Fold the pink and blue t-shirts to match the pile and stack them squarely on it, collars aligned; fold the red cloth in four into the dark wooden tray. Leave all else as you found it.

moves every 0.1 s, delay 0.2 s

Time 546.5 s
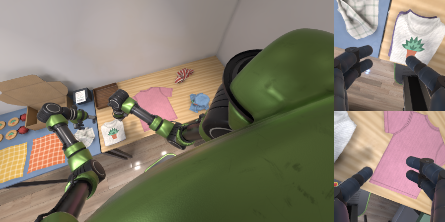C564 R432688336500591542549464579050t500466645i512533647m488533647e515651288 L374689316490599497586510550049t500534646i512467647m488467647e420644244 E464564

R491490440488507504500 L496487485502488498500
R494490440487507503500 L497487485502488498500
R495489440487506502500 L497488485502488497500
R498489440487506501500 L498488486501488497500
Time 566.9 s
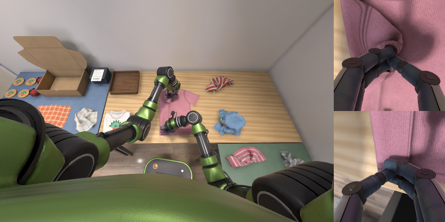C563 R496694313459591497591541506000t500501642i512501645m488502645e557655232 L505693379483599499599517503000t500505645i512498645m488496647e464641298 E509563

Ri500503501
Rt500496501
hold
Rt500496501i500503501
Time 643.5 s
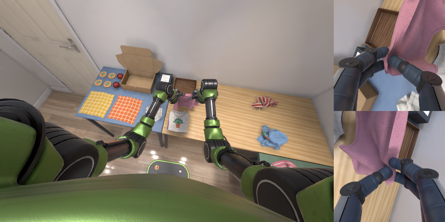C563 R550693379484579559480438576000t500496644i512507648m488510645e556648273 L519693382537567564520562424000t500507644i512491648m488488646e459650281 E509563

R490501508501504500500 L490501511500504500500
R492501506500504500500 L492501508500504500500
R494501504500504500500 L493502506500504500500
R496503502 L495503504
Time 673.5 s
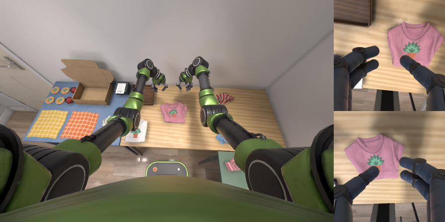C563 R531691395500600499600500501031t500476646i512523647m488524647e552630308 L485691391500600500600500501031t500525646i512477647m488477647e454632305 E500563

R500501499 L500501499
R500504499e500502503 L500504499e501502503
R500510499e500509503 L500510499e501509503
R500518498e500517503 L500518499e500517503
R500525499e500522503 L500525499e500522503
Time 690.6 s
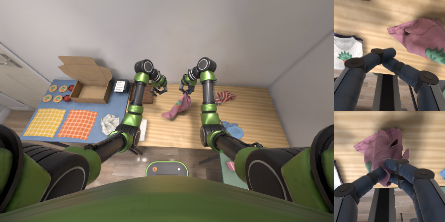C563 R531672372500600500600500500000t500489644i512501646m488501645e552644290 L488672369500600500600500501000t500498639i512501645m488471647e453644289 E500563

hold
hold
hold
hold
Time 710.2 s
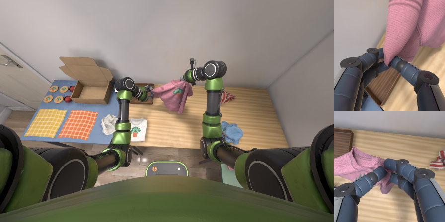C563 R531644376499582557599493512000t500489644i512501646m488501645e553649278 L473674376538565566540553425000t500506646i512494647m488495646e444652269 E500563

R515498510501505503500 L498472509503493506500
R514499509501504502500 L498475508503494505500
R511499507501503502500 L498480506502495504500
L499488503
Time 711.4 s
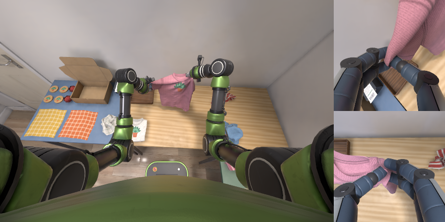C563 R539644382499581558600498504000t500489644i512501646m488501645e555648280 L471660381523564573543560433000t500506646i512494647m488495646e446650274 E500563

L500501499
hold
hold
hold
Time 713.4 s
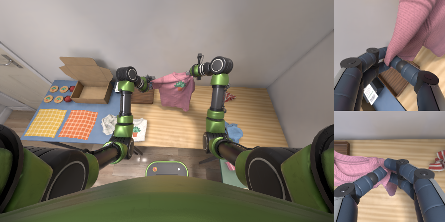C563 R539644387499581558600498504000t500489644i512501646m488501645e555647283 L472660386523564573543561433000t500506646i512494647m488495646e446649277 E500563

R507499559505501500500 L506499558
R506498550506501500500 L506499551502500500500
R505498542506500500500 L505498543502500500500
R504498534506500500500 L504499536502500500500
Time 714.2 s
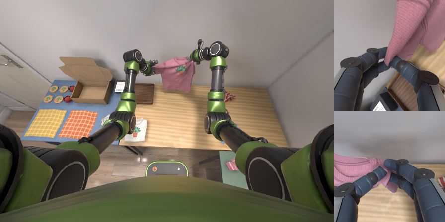C563 R542644418499575566600498503000t500489644i512501646m488501645e557636301 L475661417523562575543563435000t500506646i512494647m488495646e448635302 E500563

R501509498504500500500 L500511502502500500500
R500521489 L500522495
R500531482 L500532489
R499535475499500500500 L500535485499500500500
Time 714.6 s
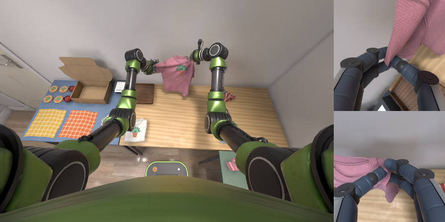C563 R543646421499571570600498503000t500489644i512501646m488501645e557636301 L475663421523561576542564436000t500506646i512494647m488495646e448633304 E500563

R500533471 L500532481498500500500
R500528468497500500500 L500527478497500500500
R500525465497501500500 L500524474497500500500
R500523464497500500500 L500522472497500500500
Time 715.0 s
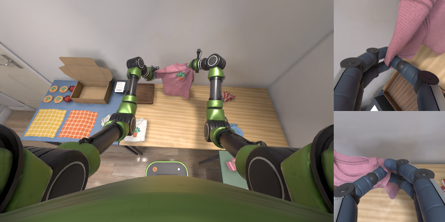C563 R543657414499572570600498504000t500489644i512501646m488501645e557641294 L475674417523562575543563435000t500506646i512494647m488495646e448636300 E500563

R499523463497500500500 L500522470
R499524464497500500500 L499522470498500500500
R499524464 L500523470
R500525465498500500500 L500523470
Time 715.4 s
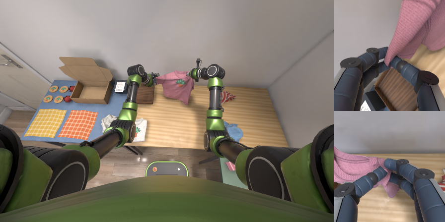C563 R543665402499574567600498503000t500489644i512501646m488501645e557647283 L475682408523564573543561433000t500506646i512494647m488495646e448641294 E500563

R500525465498500500500 L500524469
R500525466 L500524468
R500525466498500500500 L500524468
R500525466 L500524468
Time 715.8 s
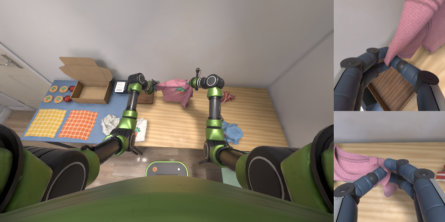C563 R543673392499576566600498503000t500489644i512501646m488501645e556651273 L475689399523565573543560433000t500506646i512494647m488495646e447646285 E500563

R500524468 L499523470
R500518476499500500500 L499517478
hold
hold
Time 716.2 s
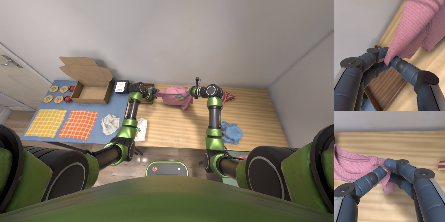C563 R543681381499577564600498503000t500489644i512501646m488501645e556653262 L476697389523565573543560433000t500506646i512494647m488495646e447650275 E500563

L500501499
hold
hold
R499507488 L500507489
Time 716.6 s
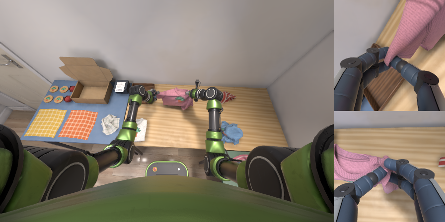C563 R543683380499577564600498503000t500489644i512501646m488501645e555654259 L475699388523565573543560433000t500506646i512494647m488495646e447651273 E500563

R499516478499500500500 L500515480
R499524469 L500523472
R500526467499500500500 L500525470
R500527467499500500500 L500527469
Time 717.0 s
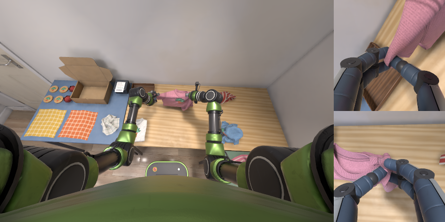C563 R543686376499577563600498503000t500489644i512501646m488501645e555654256 L476702384523565573543560433000t500506646i512494647m488495646e446651270 E500563

R500527468 L500527470
R500528468498500500500 L500527470
R500528468 L500526470
R500528468 L500526470
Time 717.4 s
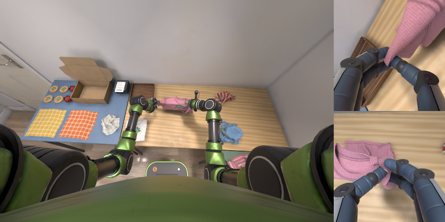C563 R543695366499578563600498503000t500489644i512501646m488501645e554655247 L476711375523565573543560433000t500506646i512494647m488495646e446653262 E500563

R500528467499500500500 L500525471
R500528467499500500500 L499526472
R500527467498500500500 L499527472
R500528468 L499527473
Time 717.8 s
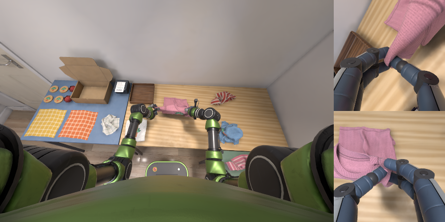C563 R543704356499579561600498503000t500489644i512501646m488501645e554654237 L476719366523565573543560433000t500506646i512494647m488495646e445654254 E500563

R500528468 L500527473
R499528467499500500500 L500526473
R500527467499500500500 L500524473
R500527467498500500500 L500522473
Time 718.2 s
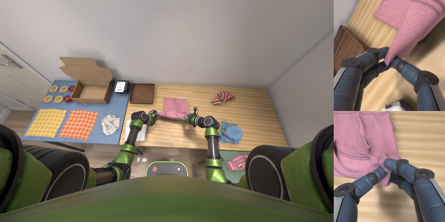C563 R543713346499580560600498504000t500489644i512501646m488501645e553653229 L476728358523565573543560433000t500506646i512494647m488495646e444655248 E500563

R500528467 L500520473
R500527467 L500516474
R500526466499500500500 L500513473
R500526466 L500510473
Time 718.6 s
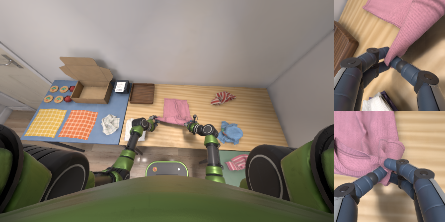C563 R543722336499581559600498504000t500489644i512501646m488501645e552652222 L476735350523565573543560433000t500506646i512494647m488495646e444655243 E500563

R500525466 L500509472
R500525465499500500500 L500507473
R500524465 L500507473
R500524464 L500505473
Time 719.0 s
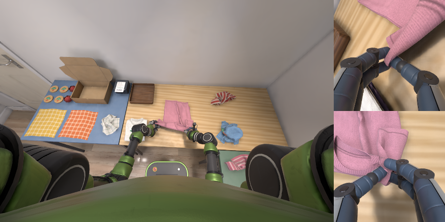C563 R543731325499581558600498504000t500489644i512501646m488501645e550650216 L476739341523565573543560433000t500506646i512494647m488495646e443654237 E500563

R500524466 L500505473
R500521470499500500500 L499503477
R500516476 L499501482
R500509485 L500500488
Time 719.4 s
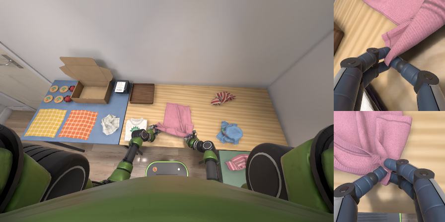C563 R543738314499582558600499504000t500489644i512501646m488501645e548648211 L476741333523565573543560433000t500506646i512494647m488495646e441654230 E500563

R500504492
L500500498
hold
hold
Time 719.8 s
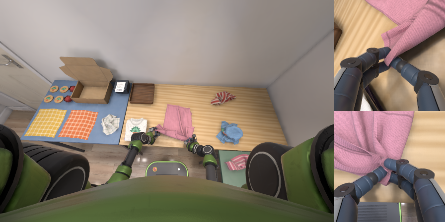C563 R543742310499582557600499504000t500489644i512501646m488501645e546647209 L476741329523565573543560433000t500506646i512494647m488495646e440653227 E500563

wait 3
R500500500
hold
hold
Rt500524486i500482489m500484490
Rt500510495i500498496m500499497
Rt500493500i500516500m500515501
Rt500487502i500521501m500521502
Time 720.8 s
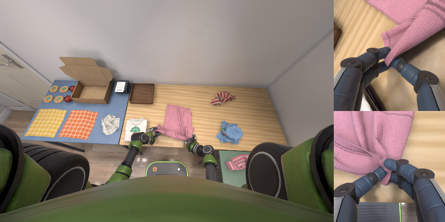C563 R543742310499582557600499504000t500489644i512501646m488502645e546647209 L476741329523565573543560433000t500506646i512494647m488495646e440653227 E500563

Rt500484503i500522502m500522502
Rt500489502i500513501m500513501
Rt500496500i500505500m500504500
Rt500500499
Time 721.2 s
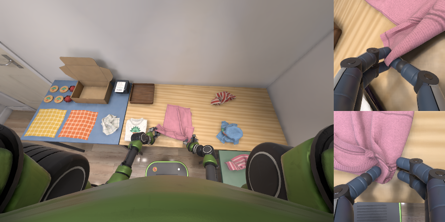C563 R543742310499582557600499504027t500477646i512521647m488522647e546647209 L476741329523565573543560433000t500506646i512494647m488495646e440653227 E500563

Rt500501500i500499500
Rt500501500
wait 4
R501498498
R503496496499500499500
R505491494496500499500
R506485494493501499500
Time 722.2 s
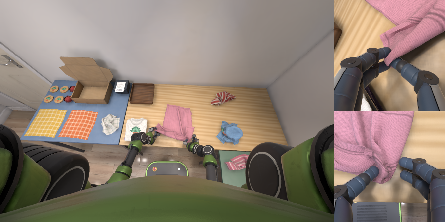C563 R543741309499582557600499504030t500476646i512523647m488523647e546647209 L476741329523565573543560433000t500506646i512494647m488495646e440653227 E500563

R507481494490501500500
R508478496488501500500
R508477497487501501500
R509476499487502501500
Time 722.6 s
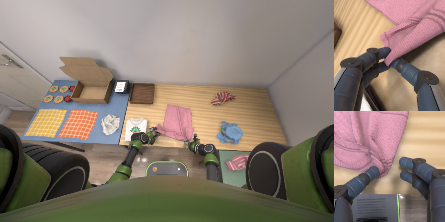C563 R545737308500586551600498503030t500476646i512523647m488523647e545646208 L476741329523565573543560433000t500506646i512494647m488495646e440653227 E500563

R509475500486502501500
R510474501486502500500
R509476501487501500500
R508479501490501500500
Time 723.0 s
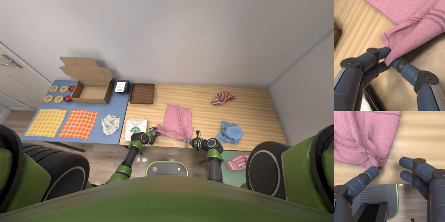C563 R548730307500593537600500502030t500476646i512523647m488523647e544646209 L476741329523565573543560433000t500506646i512494647m488495646e440653227 E500563

R505485501493501500500
hold
hold
R501499500499500500500
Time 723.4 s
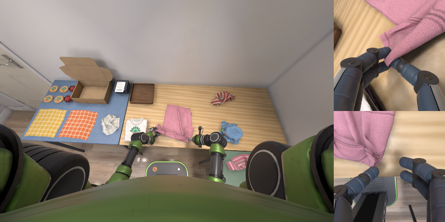C563 R550723307500596527600500501030t500476646i512523647m488523647e544648212 L476741329523565573543560433000t500506646i512494647m488495646e440653226 E500563

hold
hold
hold
R502501504499500502500
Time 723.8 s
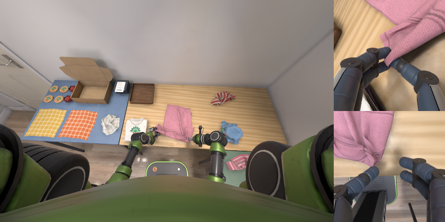C563 R551723307500597526600500500030t500476646i512523647m488523647e544648213 L476741329523565573543560433000t500506646i512494647m488495646e440653227 E500563

R505502510498499505500
R509504519496499508500
R513506525494498511500
R514508530493498513500
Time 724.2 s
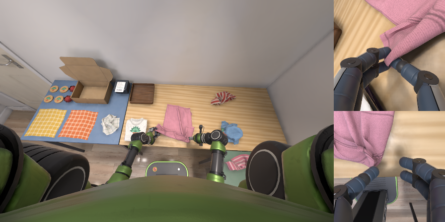C563 R552723309497597525600502501030t500476646i512523647m488523647e544649215 L476741329523565573543560433000t500506646i512494647m488495646e440653227 E500563

R514509531493498514500
R513510531493498514500
R513511530493498514500
R511511530492498513500
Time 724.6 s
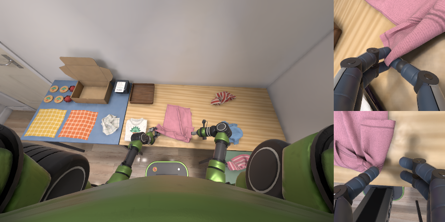C563 R555726318483597517599517502030t500476646i512523647m488523647e547653230 L476741329523565573543560433000t500506646i512494647m488495646e440653226 E500563

R510512530492498513500
R508513530492498512500
R507514529492498511500
R505513525493498509500
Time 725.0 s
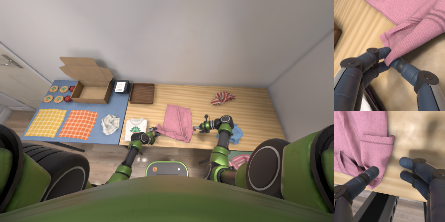C563 R558730328469595508595531502030t500476646i512523647m488523647e555655248 L476741329523565573543560433000t500506646i512494647m488495646e440653226 E500563

R504510519494499507500
R502506511
hold
R500500501500500501500
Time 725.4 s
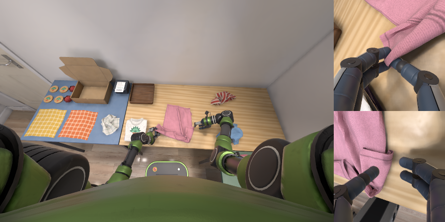C563 R560734335459591500591541501030t500476646i512523647m488523647e564652265 L476741329523565573543560433000t500506646i512494647m488495646e440653226 E500563

hold
hold
hold
R498500499500500497500t500503499i500498499m500498499
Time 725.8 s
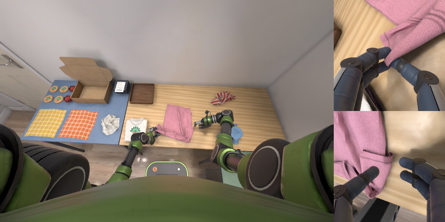C563 R560735336458591500591542501030t500476646i512523647m488523647e565652268 L476741329523565573543560433000t500506646i512494647m488495646e440653226 E500563

R497501498500500494500t500512496i500491497m500491497
R494503497500500489500t500503499i500498499m500497499
R493504497500500485500t500512496i500491498m500491498
R492506497501500483500t500497502i500501502m500501502
R492508497501500482500t500504500i500497500m500497500
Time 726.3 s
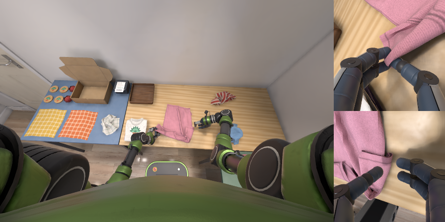C563 R559735336462593499593538501018t500483643i512518645m488518645e564652266 L476741329523565573543560433000t500506646i512494647m488495646e440653226 E500563

R493510497501500482500t500494503i500503502m500503502
R494512498500500482500
R495514498500500485500
R496515498501500487500
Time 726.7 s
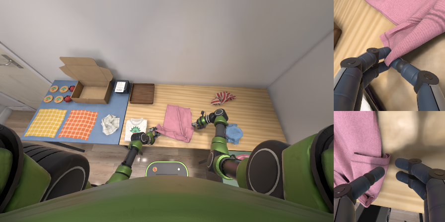C563 R558738335481598500598519501015t500484644i512517646m488517646e559654260 L476741329523565573543560433000t500506646i512494647m488495646e440653226 E500563

R497514498501500490500i500501500
R498512498501500493500
R499508498500500496500
hold
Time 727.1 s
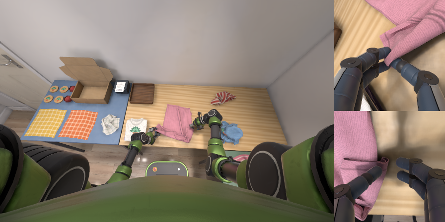C563 R557743335497600500600503501021t500480646i512518647m488519647e557654258 L476741329523565573543560433000t500506646i512494647m488495646e440653226 E500563

hold
hold
hold
hold
